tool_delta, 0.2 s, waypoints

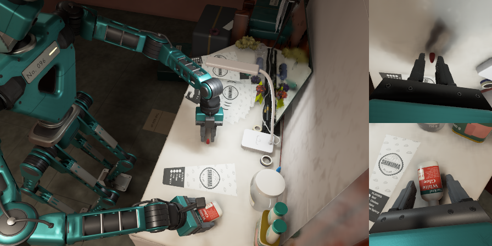R 53 800 278, 60 75 29, 43 0 -90, 68. L 84 807 570, -1 97 -26, 100 0 -3, 26. Camera 1588, 0 78 62, 100 0 0

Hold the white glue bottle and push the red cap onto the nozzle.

R495500514500500500499 L502500508500500500500
